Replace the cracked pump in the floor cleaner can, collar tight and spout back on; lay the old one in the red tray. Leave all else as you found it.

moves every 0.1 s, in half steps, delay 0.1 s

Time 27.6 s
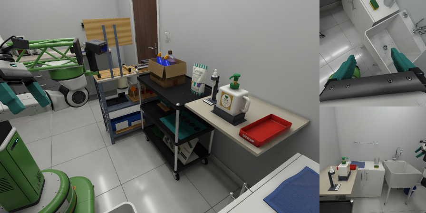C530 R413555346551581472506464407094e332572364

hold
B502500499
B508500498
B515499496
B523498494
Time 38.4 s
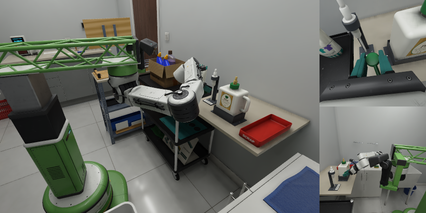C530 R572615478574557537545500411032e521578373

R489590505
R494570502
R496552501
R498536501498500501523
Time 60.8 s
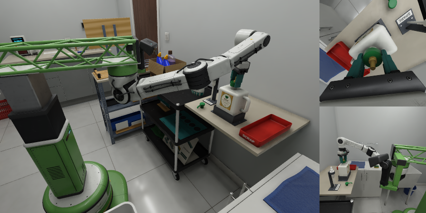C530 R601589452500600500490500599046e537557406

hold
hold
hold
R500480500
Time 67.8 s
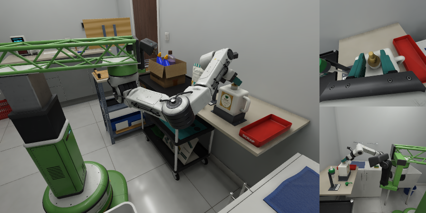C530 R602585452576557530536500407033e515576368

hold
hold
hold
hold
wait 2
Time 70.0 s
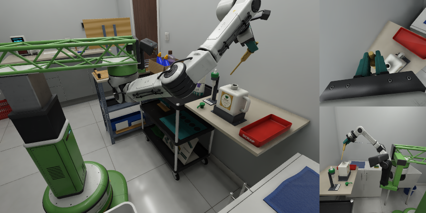C530 R608541432568568529470561427018e515551377

R518532434560564541500
R516540439558568541500e505520494
R514550442555570540500e504524493
R515558446553570539500
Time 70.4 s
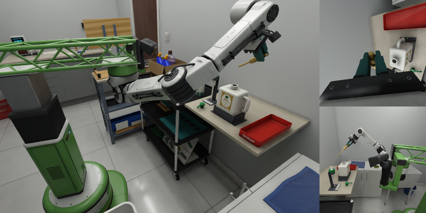C530 R611549421561574528430567475018e516555376

R512566449553572539500
R512576455551574539500
R511586457549574538500
R508594462546574537500
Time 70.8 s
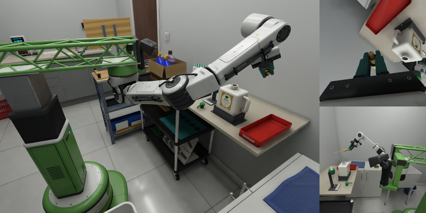C530 R614565411553581526418541540018e516561373

R507600467541570532500
R506602471534562530500
R503604476526552524500
R503604480520542517500
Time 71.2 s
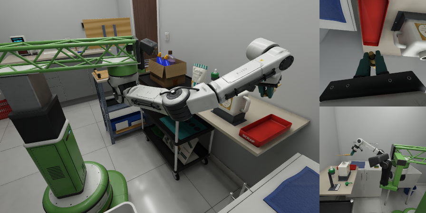C530 R615590404547585523444508583018e515571369

R502604487514528513500
R502604493509516508500
R499600498505508503500
R499590498
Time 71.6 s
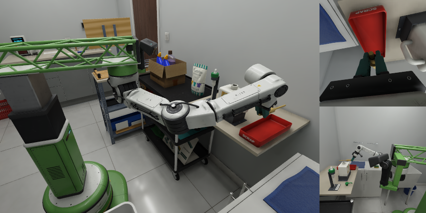C530 R616612402545586524454500589018e513584366

R500568500500500500500
R500546500
R498522501
hold
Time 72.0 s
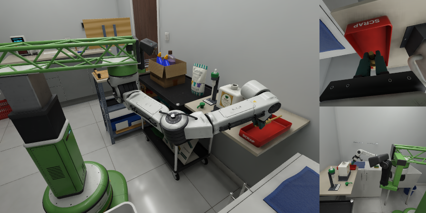C530 R616621402545586523454500589018e512590365

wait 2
R500500500
R500502500
R501520502
R501538504
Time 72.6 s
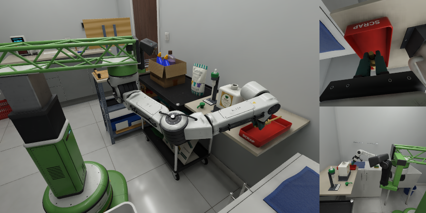C530 R616624403545586523453500589018e512591365

R499548504
R499546504e496534501
R501542502
R500532500500500500514
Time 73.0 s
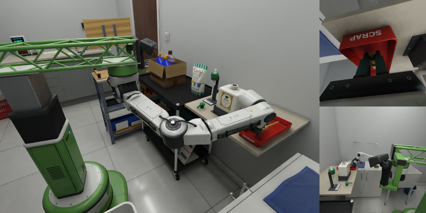C530 R616633403545586524453500589018e512597366

R500516500
hold
hold
hold
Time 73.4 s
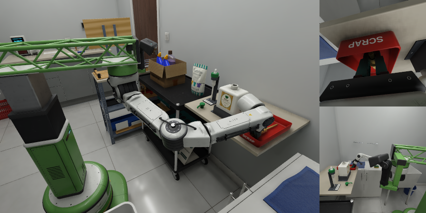C530 R616635403545586523454500589023e512599366

hold
hold
hold
R498478499
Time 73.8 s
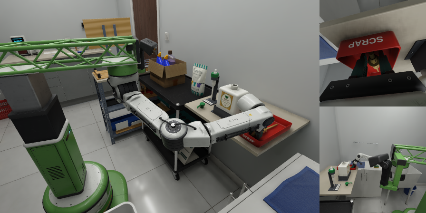C530 R616634403545586523454500589032e512599366

R495452497
R493420496
R491400498500498500500
R492384507494488495500
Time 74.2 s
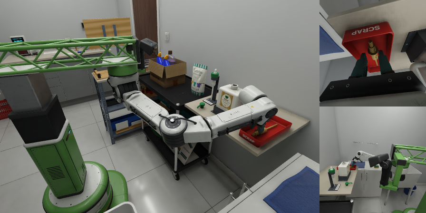C530 R614616403545586524452501588032e512590365

R491380519489476491500
R490382536480460483500
R489388549472444475500
R489394562466434470500
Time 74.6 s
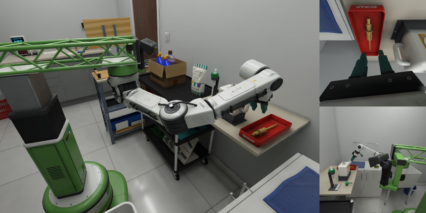C530 R612591411549583525428523565032e513577366

R487398570461430467500
R483412584456426463500
R477428594451422460500
R472452606449422461500
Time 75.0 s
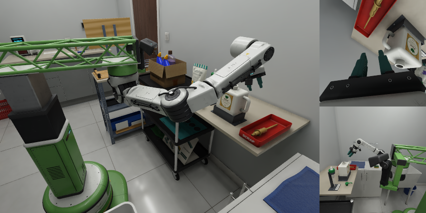C530 R609575427556578527417554515032e515567370

R467470614448424459500e516486518
R465486616448426459500e518492520
R463494617447430459500e522488525
R461496618445432460500
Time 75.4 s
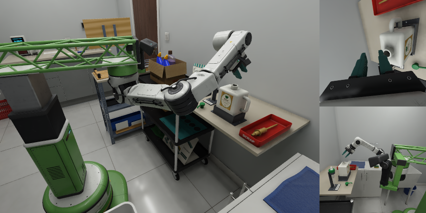C530 R601571452563572530446568450032e519564375

R461496618445434460500
R463496617444436458500
R463498615442438457500
R463500615440440457500
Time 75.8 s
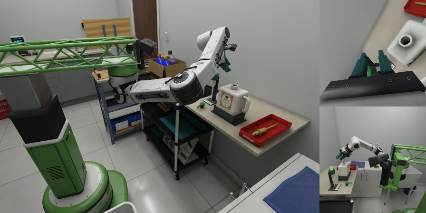C530 R593571477569564533500545411032e524557384

R465504610442444459500
R477526584451454466500e534498553
R489544555464468475500e535530534
R502550529479482485500e522526517
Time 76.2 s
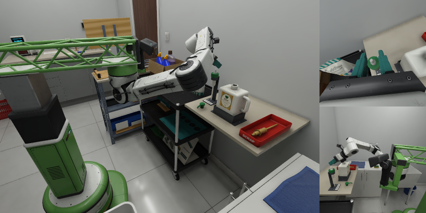C530 R589576495573559534538506408032e531555395

R503538512490490493468e509516504
R502522501
R500508500
R500500500500500500500
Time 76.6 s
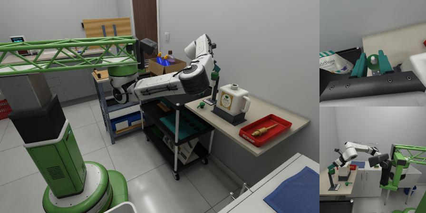C530 R589582497574558535542500409027e532557395

hold
hold
hold
hold
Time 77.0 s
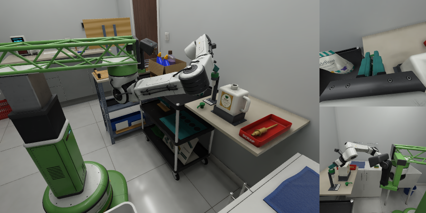C530 R589582497574558535543500409009e532557395

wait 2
R498482501
R498462501
R500438500
R500420500
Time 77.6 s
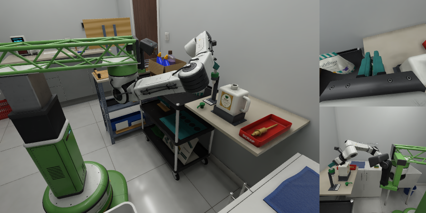C530 R589574497574558535543500409010e531553396

R500404500e501482516
R500394500e507488523
R499392498e511490530
R498390501e506478536
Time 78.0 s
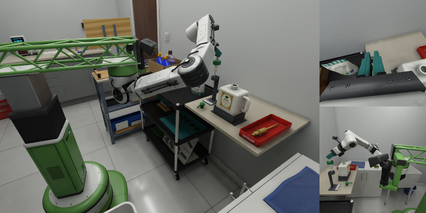C530 R589552497573558535543500410010e532550401

R502392499e508478541
R502394493499502498500e510482543
R512420461499510498500e504490520
R523448429500516500500e487490485
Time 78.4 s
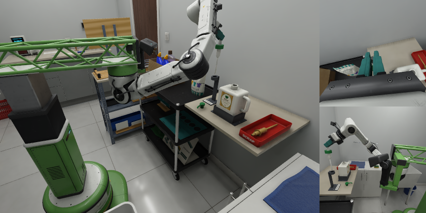C530 R590532494575558533540500409010e534546408

R530474404502522499500e480496460
R532490395499524498500
R533500390500524500500
R531500391500524500500
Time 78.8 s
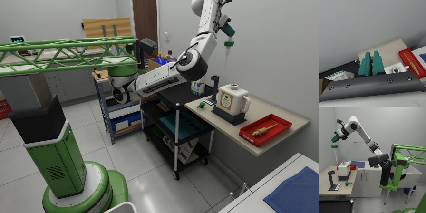C530 R597528472579558520525500403010e529545399

R530502395500522500500
R527508407500520500500
R519520438500514500500
R510528470500508500500
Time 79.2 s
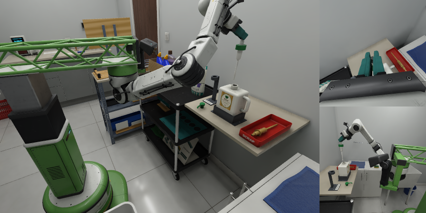C530 R602530453581558509511501401010e524547390

R504520491
hold
hold
R498522501e507520494
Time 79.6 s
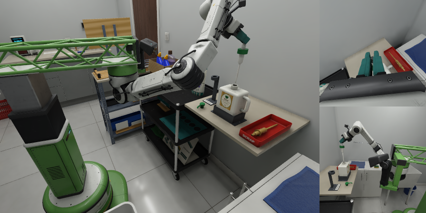C530 R603533452581558508510500400010e524549389

R498548501
R500572500
R500584500
R500590500
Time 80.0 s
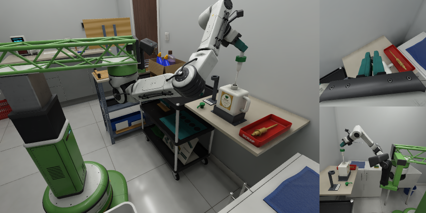C530 R603547452581558508510500400010e525558384

R499586502
R498578501
R500568500
R500560500
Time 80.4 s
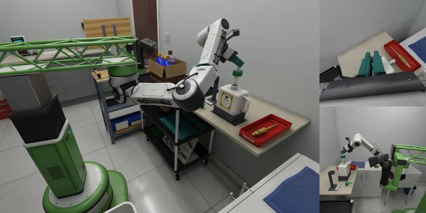C530 R603566452581558508510500400010e525568380

R498554501
R498548499
R500540500
R500532500
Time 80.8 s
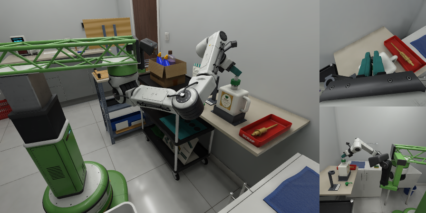C530 R603576452581558508510500400010e525575378

R500524500500500500514
R498514501
hold
hold
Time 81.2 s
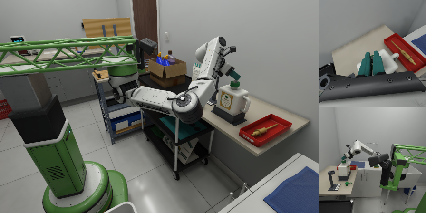C530 R602578452581558508510500400010e524577377

hold
hold
hold
hold
R500500500479486506536
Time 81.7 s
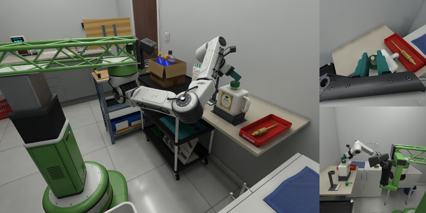C530 R602579452581558508511499401024e524577377

R500502500456468513500e502470508
R500502500439448518500
R498504501428434523500
R498504499424426526500
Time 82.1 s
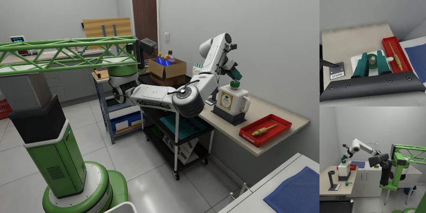C530 R602579452568573507551460424038e525568380

R498502499427420528500
R496502499433414528500e516472533
R496506499439408528500
R498508499446406528500
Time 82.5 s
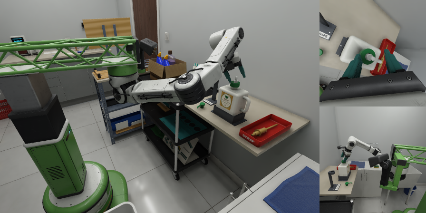C530 R602580452546588505589454493060e528561387

R498510499450402527500
R496516501455398526500
R496520501461396524500
R498522501467396524500
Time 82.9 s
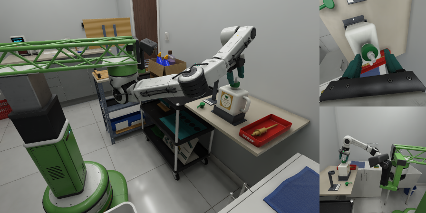C530 R601584452525597503570480568060e532558395

R498520499474394526500
R498520499481394526500e517496537
R498518499484400525500
R498514501491420519500
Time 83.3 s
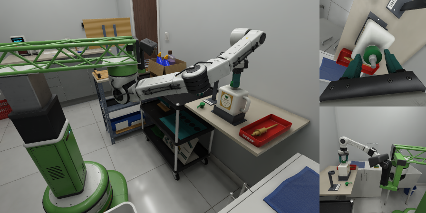C530 R601588451507600501514498599060e536558403

R498510501496444514460
R498506499498470507460
R498502501499490502460
R500500500500498500460
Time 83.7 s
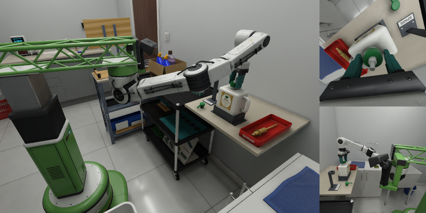C530 R600589452500600500487500599046e538559406

R500498500500500500460
R500498500500500500490
R500498500500500500490
R500498500502500499490
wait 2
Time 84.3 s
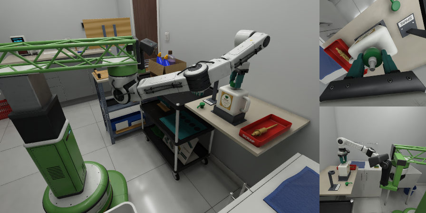C530 R600589452500600500488500599046e538559406

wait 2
R500498500500532500500
R500498500500566500500e493482498
R500498500499592498500
R500498500499606498500
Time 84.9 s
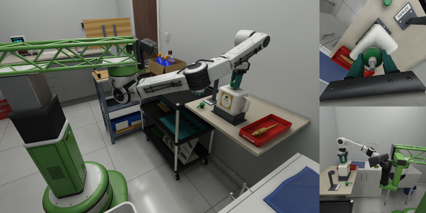C530 R600589452500600500529500596046e537557405

R500498500500612500500
R500500500500612500500
R500500500499612498500
R500500500500612500500
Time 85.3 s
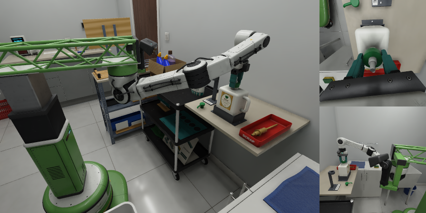C530 R600590452500600500590500544046e537555405

R500500500500612500500
R500500500499612498500
R500500500500612500500
R500500500500614500500
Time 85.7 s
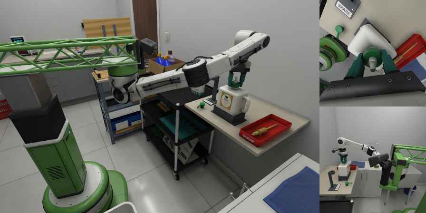C530 R600590452500600500593500464046e536554405

R500500500500614500500
R500500500500612500500
R500500500500612500500
R500500500500612500500
